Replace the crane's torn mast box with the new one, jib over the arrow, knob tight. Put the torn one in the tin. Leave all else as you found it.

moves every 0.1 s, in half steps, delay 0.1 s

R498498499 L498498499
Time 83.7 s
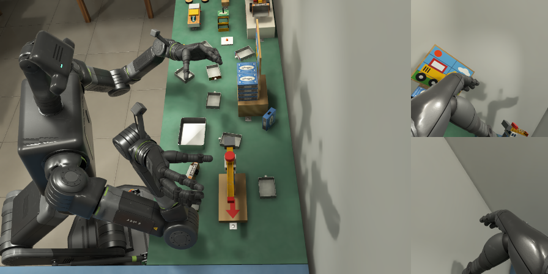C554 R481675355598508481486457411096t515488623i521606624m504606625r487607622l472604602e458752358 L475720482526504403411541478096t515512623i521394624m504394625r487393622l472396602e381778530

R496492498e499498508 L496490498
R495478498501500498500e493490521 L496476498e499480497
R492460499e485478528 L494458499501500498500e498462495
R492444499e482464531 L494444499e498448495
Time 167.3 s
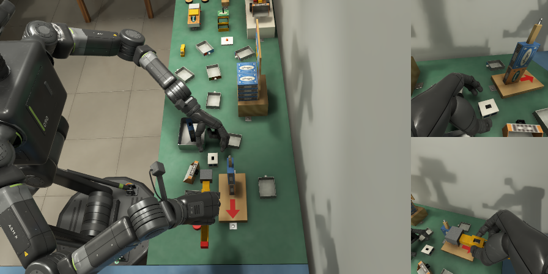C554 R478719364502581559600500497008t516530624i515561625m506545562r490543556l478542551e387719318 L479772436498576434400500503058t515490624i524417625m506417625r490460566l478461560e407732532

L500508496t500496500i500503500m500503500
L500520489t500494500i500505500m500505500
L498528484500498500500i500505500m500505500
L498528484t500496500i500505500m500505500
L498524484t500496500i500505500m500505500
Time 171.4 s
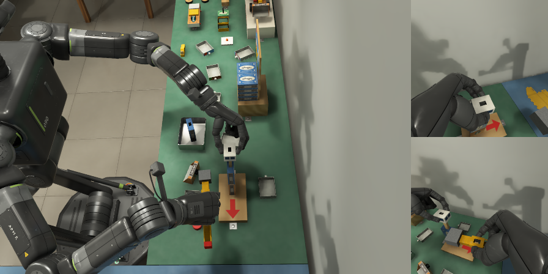C554 R478719364502581559600500497008t514530624i515561625m506545562r490543556l478542551e387719318 L495725403497575434400500505029t515477624i524433626m506433626r490457556l478458551e428709500

L497508501
L497510503
L497510503
L498512504
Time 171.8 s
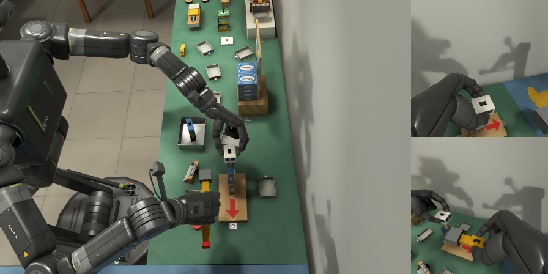C554 R478719364502581559600500497008t515530624i515561625m506545562r490543556l478542551e387719318 L495726402498575434400500503029t515477624i524433626m506433626r490457556l478458551e428709500

L499512502
L499510502
L497508501
L497508503
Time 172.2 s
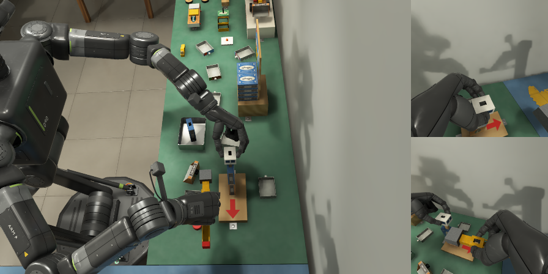C554 R478719364502581559600500497008t515530624i515561625m506545562r490543556l478542551e387719318 L495729403498575434400500503029t515477624i524433626m506433626r490457556l478458551e428710500

L497506503
hold
L499498502
hold
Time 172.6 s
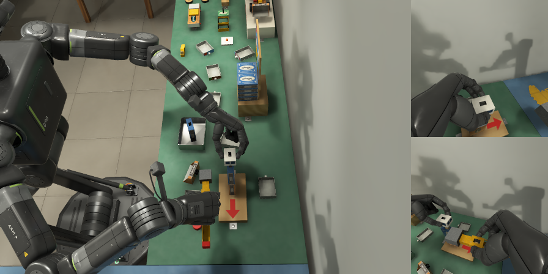C554 R478719364502581559600500497008t515530624i515561625m506545562r490543556l478542551e387719318 L495731403498575434400500503029t515477624i524433626m506433626r490457556l478458551e428711500

hold
L497510501
L497524501
L499536502
L499536502
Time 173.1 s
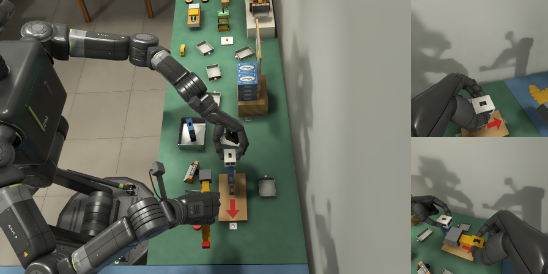C554 R478719364502581559600500497008t515530624i515561625m506545562r490543556l478542551e387719318 L495734403498575434400500503029t515477624i524433626m506433625r490457556l478458551e427713500

L499528502
L497522501
L497512501
hold
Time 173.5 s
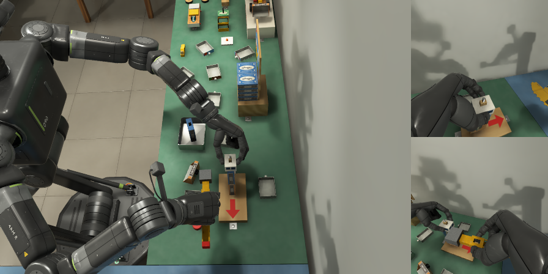C554 R478719364502581559600500497008t515530624i515561625m506545562r490543556l478542551e387719318 L495739403498575434400500503029t515477624i524433625m506434625r490457556l478458551e426715500

hold
L499502502t500494499i500502499m500503499
Lt500501500i500501500m500501500
Li500499500m500499500
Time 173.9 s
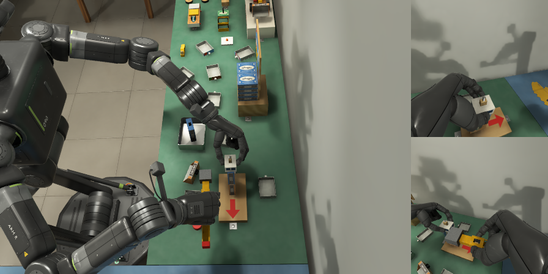C554 R478719365502581559600500497008t515530624i515561625m506545562r490543556l478542551e387719318 L495740403498575434400500503029t515478624i524433625m506433625r490457556l478458551e426716500

L497502501t500501500i500498500m500498500
Lt500501500i500497500m500497500
L498494504t500502500i500497500m500497500
Rt503515496 L498486510t500507500i500491500m500490500r500502504l500501503
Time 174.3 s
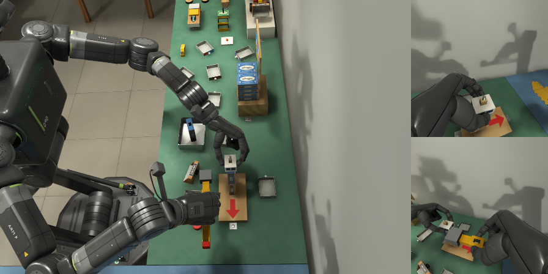C554 R478719364502581559600500497008t515530624i515561625m506545562r490543556l478542551e387719318 L495740403498575434400500503034t515480625i524431625m506431626r490457556l478458551e426716500

R499496506 L497474521t500510500i500488500m500487500
R505498522 L496458538t500507500r500502507l501502506
R516498542 L494440557t500503500e502472549
R529502572 L481436577r500500503l500500503e496472573
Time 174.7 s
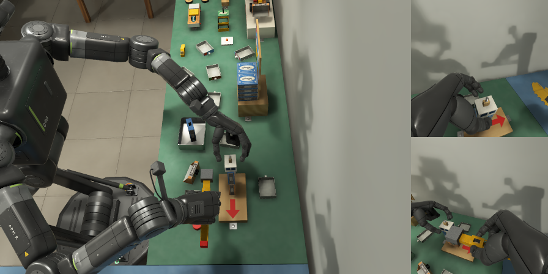C554 R479719367502581559600500497008t517530624i515561625m506545562r490543556l478542551e389720320 L495735407498575434400500503056t515489625i524418625m506418626r490459562l478460556e426713505

R539502594 L466442592r500500502l500500502e486478590
R547504611 L450452603r500500502
R548502613 L439458607
R547506611500502500500 L433464606r500500501l501500501
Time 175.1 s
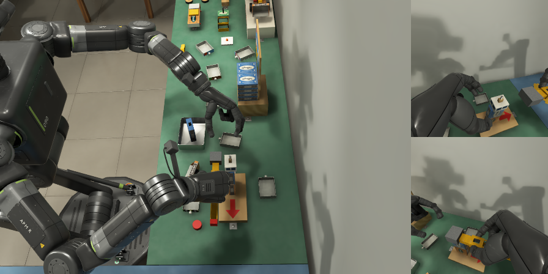C554 R487720384502581559600500497008t517530624i515561625m506545562r490543556l478542551e401721331 L489725424498575434400500503056t515489625i524418625m506417626r490459565l478461559e422710524

R541514599 L434466604
R527524567 L436466600
R513532534 L440468596e442480590
R501526507 L451474575
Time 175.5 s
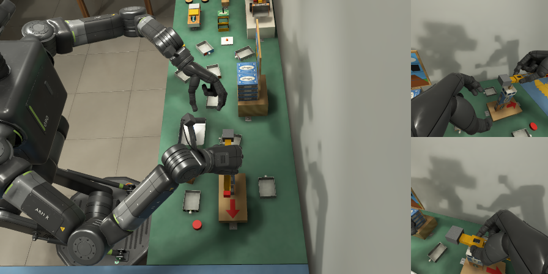C554 R494723400502581559600500497008t517530624i515561625m506545562r490543556l478542551e407722340 L478719442499575434400501503056t515489625i524418625m506417626r490459566l479461559e414709538

L465482550
Rt500514496 L480490524
L493496510
hold
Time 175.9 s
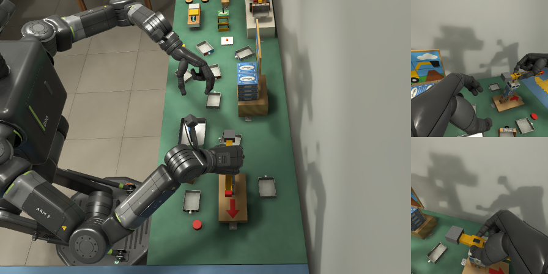C554 R495726401502581559600500496008t516530624i515561625m506545562r490543556l478542551e407723341 L471715453498575434400500503056t515489625i524418625m506417626r490459566l479461559e407706549

hold
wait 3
L496498498
R496498498
hold
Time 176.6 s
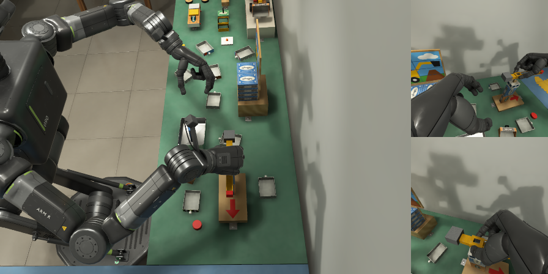C554 R495726401502581559600500496008t516530624i515561625m506545562r490543556l478542551e407723340 L471716453498575434400500503056t515489625i524418625m506417626r490459566l479461559e407706549

hold
R498496499
L498498499
R500500500
R500504500500498500500
R498508499
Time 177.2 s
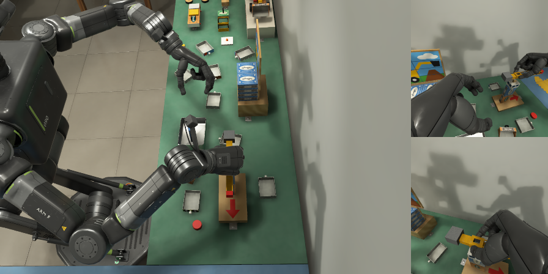C554 R495726401502581559600500496008t516530624i515561625m506545562r490543556l478542551e407723340 L471716453498575434400500503056t515489625i524418625m506417626r490459566l479461559e407706549

R498508499
R498508499
R498510499
R498510499
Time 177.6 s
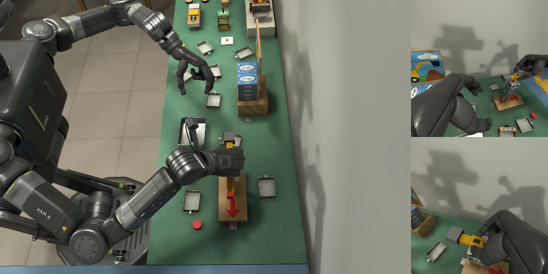C554 R495728401501581559600500497008t516530624i515561625m506545562r490543556l478542551e406724340 L471716453498575434400500503056t515489625i524418625m506417626r490459566l479461559e407706549

R498510499
R498508499
R497508501
R497508501499498497500
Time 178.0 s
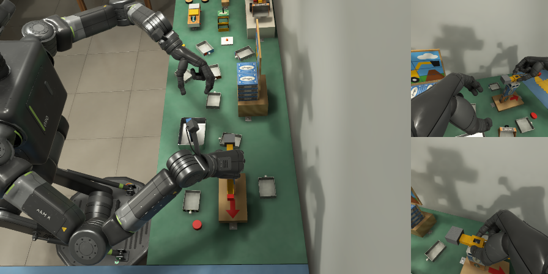C554 R495731401501581559600500497008t516530624i515561625m506545562r490543556l478542551e406725340 L471716453498575434400500503056t515489625i524418625m506417626r490459566l479461559e407706549

R497508501
R498510499500494500500
R498508499500492500500
R498508499500492500500
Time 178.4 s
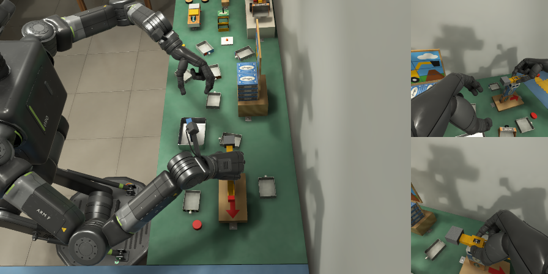C554 R495733401500581559600500500008t516530624i515561625m506545562r490543556l478542551e405726340 L471716453498575434400500503056t515489625i524418625m506417626r490459566l479461559e407706549

R498506499500492500500
R498506499
hold
hold
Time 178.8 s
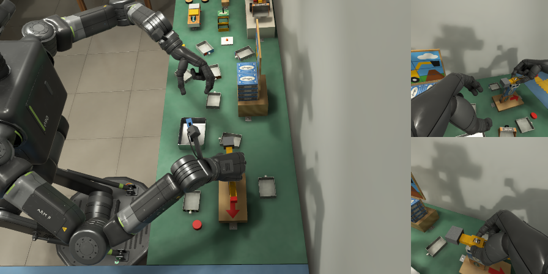C554 R495734401498581559600500504008t516530624i515561625m506545562r490543556l478542551e405726341 L471716453498575434400500503056t515489625i524418625m506417626r490459566l479461559e407706549

hold
R498500499t501511497i502489497
Rt500504499i500496499
R498500499t500499500i500501500
R498500499t500499500i500501500
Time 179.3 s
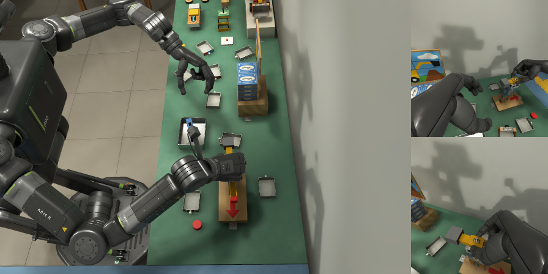C554 R495735401498581559600500504009t516529624i516562626m506545562r490543556l478542551e405726341 L471716453498575434400500503056t515489625i524418625m506417626r490459566l479461559e407706549

Rt500498500i500502500
R498496499t500498500i500502500
R499486493t500494500i500507500m500500502r500499501l500499501
R496474485t500490500i500511500r500499502e501484487
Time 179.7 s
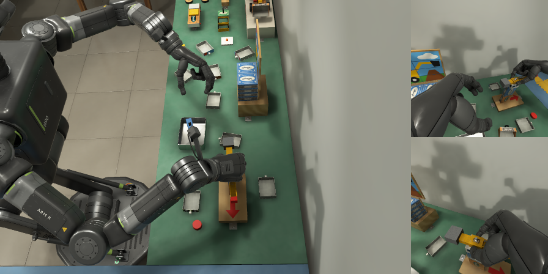C554 R495735401498581558600500504012t516527624i515564626m506545562r490543556l478542551e405727341 L471716453498575434400500503056t515489625i524418625m506417626r490459566l479461559e407706549

R494456469500506500500t499486500i499515500m500498507r500498506l501498505
R486444457498508499500t499490500m500498508r500499504l501499504
R464444443493502497500i500506500m500499507l501499505
R437458435485490495500m500501504r500498503l500499504
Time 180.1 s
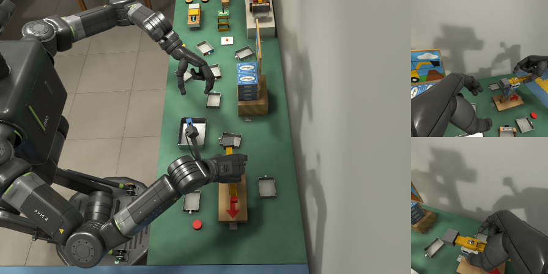C554 R494728396500581558600500501032t515514624i515579626m506543569r490541561l479540555e405723337 L471716453498575434400500503056t515489625i524418625m506417626r490459566l479461559e407706549

R415476431476482494500m500501502r500498503l500499504
R404488431473476492500m500501502r500499503l500500502
R405506438473472492500
R416524447473472492500r500501501
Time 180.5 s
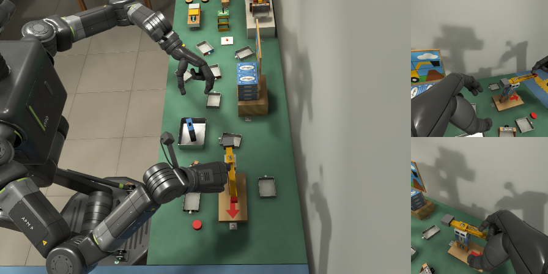C554 R480723382499588547599496510035t515512624i515581626m506544574r490539564l478539559e396720325 L471716453498575434400500503056t515489625i524418625m506417626r490459566l479461559e407706549

R436550463470472493500r500501501
R453572473470472493500r500501501
R471596487470470493500
R486612496471472491500
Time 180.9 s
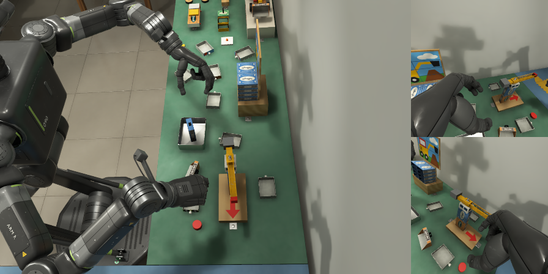C554 R467732373496596529596495529036t515512624i515581626m506544574r490540565l478539559e384720317 L471716453498575434400500503056t515489625i524418625m506417626r490459566l479461559e407706549

R495618502473474492500
R496618505473476492500
R497616503476478494500
R497608503479480493500
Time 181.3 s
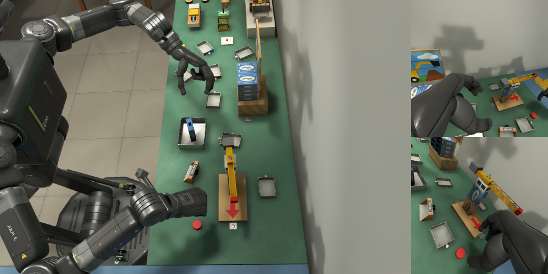C554 R465757372498600508588498548036t515512624i515581626m506544575r490540566l478539559e380727318 L471716453498575434400500503056t515489625i524418625m506417626r490459566l479461559e407706549

R497584503487488494500
R497558501
R497528501
R499510502500500500500
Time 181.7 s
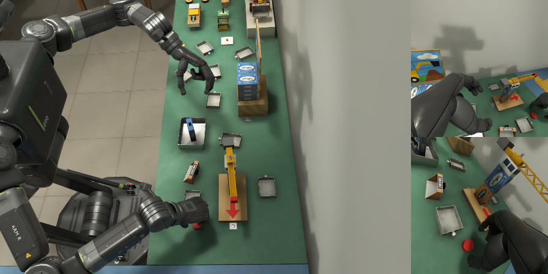C554 R465771372500600500584500555036t515512624i515581626m506544575r490540566l479539559e378730320 L471716453498575434400500503056t515489625i524418625m506417626r490459566l479461559e407706549

hold
hold
hold
hold
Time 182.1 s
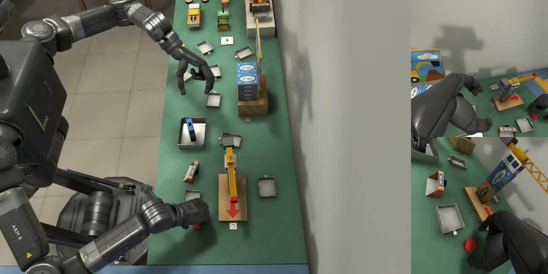C554 R465773372500600500584500555036t515512624i515581626m506544575r490540566l479539559e378731320 L471716453498575434400500503056t515489625i524418625m506417626r490459566l479461559e407706549

R496508498t500503500i500497500
R496520498t500505500i500495500
R496528498t500505500
R498526499t500504500i500494500
R498524499t500504500i500494500
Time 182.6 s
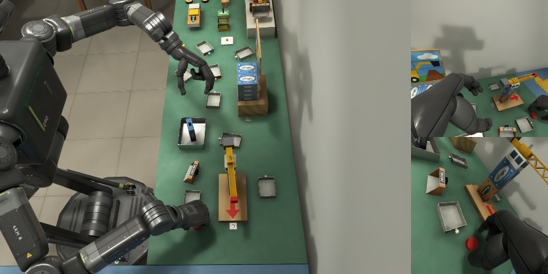C554 R465777372500600500584500555029t515516624i515576626m506544575r490540566l479539559e377732321 L471716453498575434400500503056t515489625i524418625m506417626r490459566l479461559e407706549

R497522501t500504500i500493500
R497512501t500504500i500493500
Rt500504500i500493500
Rt500504500i500493500
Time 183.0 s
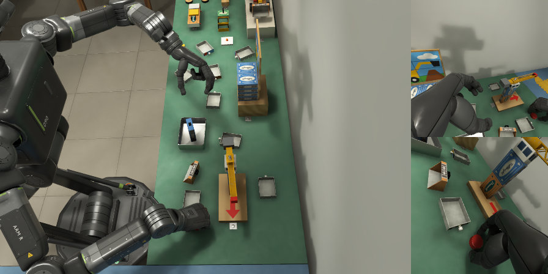C554 R465781372500600500584500555020t515521624i515568626m506544575r490540566l479539559e377734321 L471716453498575434400500503056t515489625i524418625m506417626r490459566l479461559e407706549

Rt500504500i500493500
Rt500501500i500497499
Rt500505499i501494498m500500499
Rt501510498i502490497m500500497r500500497l500500497
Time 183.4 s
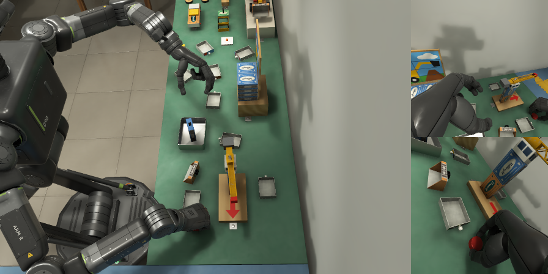C554 R465781372500600500584500555016t515522625i515563626m507544575r490540566l479539559e377734321 L471716453498575434400500503056t515489625i524418625m506417626r490459566l479461559e407706549

Rt501513497i502489496l501500497
R497498501m500500497r500500497
Rt501513497i502488496m500500497r500500497l501501498
Rm500500497l500500498
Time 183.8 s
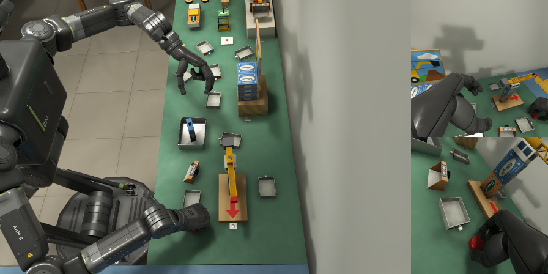C554 R465781372500600500584500555015t515524624i516563625m507544571r490540562l479539556e377734321 L471716453498575434400500503056t515489625i524418625m506417626r490459566l479461559e407706549

R498486499m500500497r500500497l500500498
R498468499m500500497r500500497l500500498
R500440500e510474487
R499414502m500500497r500501498l500501498
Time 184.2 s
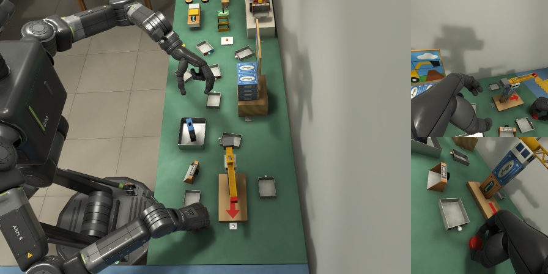C554 R465779372500600500584500555015t515524624i516563625m507544567r490540559l479540554e377733321 L471716453498575434400500503056t515489625i524418625m506417626r490459566l479461559e407706549

R497394501
R497382503m500500497r499501498
R497378501m500501498r499501499l500501499
R499374502
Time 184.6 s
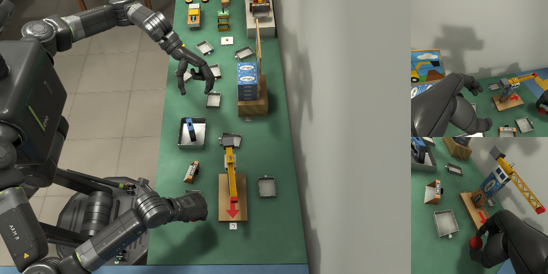C554 R465761372501600500584499555015t515524624i516563625m507544564r490541557l479541552e380726318 L471716453498575434400500503056t515489625i524418625m506417626r490459566l479461559e407706549

R499374502
R500374504r500502499
R512384516
R533394534
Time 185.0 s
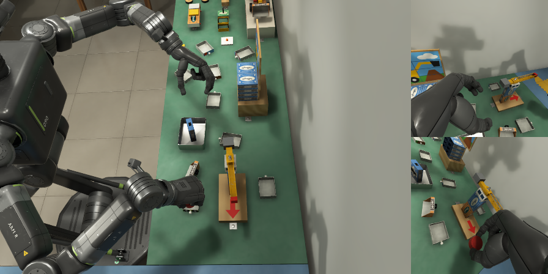C554 R465737372500600500584500555015t515524624i516563625m507545563r490542556l478542551e386718317 L471716453498575434400500503056t515489625i524418625m506417626r490459566l479461559e407706549

R554422557
R571452576
R580478586500502500500
R584492588500502500500
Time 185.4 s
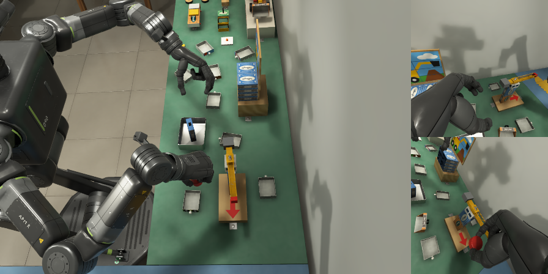C554 R474721381500600500584500555015t515524624i516563625m507545563r490543556l478542551e401712327 L471716453498575434400500503056t515489625i524418625m506417626r490459566l479461559e407706549

R581500584
R576508580
R559518564
R534530537
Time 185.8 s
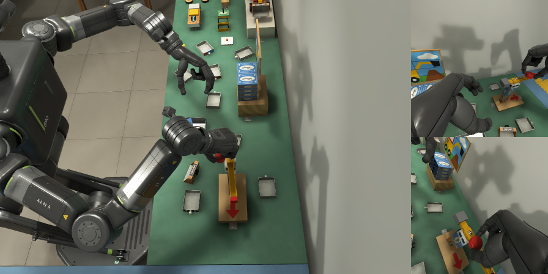C554 R490721398499600500584501554015t515524624i516563625m507545563r490543556l478542551e415709344 L471716453498575434400500503056t515489625i524418625m506417626r490459566l479461559e407706549

R514532513
hold
hold
hold
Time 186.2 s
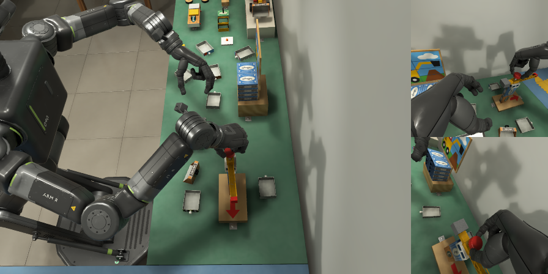C554 R495726403500600500584500554015t515524624i516563625m507545563r490543556l478542551e417710349 L471716453498575434400500503056t515489625i524418625m506417626r490459566l479461559e407706549

Rt502512497i501488497
R498500499
R496504498
R497506497
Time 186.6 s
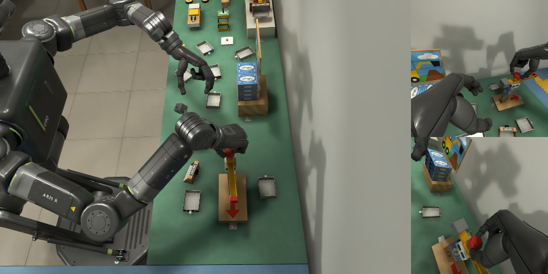C554 R495726403500600500584500554015t516524624i515563626m507545563r490543556l478542551e417710349 L471716453498575434400500503056t515489625i524418625m506417626r490459566l479461559e407706549

R497508497
R498510499
R498512499
R498510499
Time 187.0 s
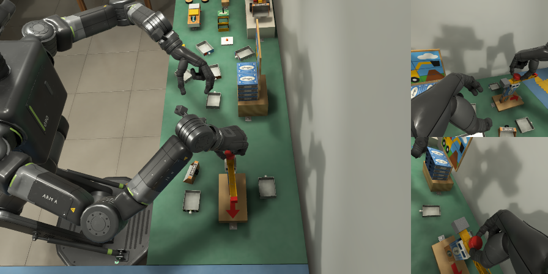C554 R495728402500600500584500554015t516524624i515563626m507545563r490543556l478542551e417711348 L471716453498575434400500503056t515489625i524418625m506417626r490459566l479461559e407706549

R498506499
hold
hold
R498500499500542500500
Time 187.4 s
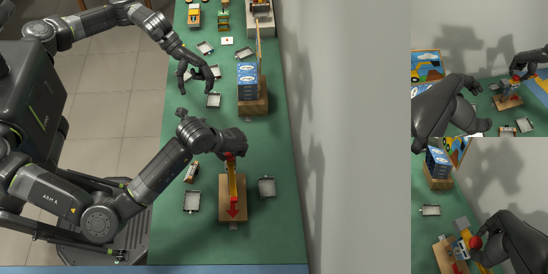C554 R495730402500600500584500554015t516524624i515563626m507545563r490543556l478542551e416712348 L471716453498575434400500503056t515489625i524418625m506417626r490459566l479461559e407706549

R498500499502586501500
R496500500500612500500
R497500501500610500500
R497498501500576500500e517492536
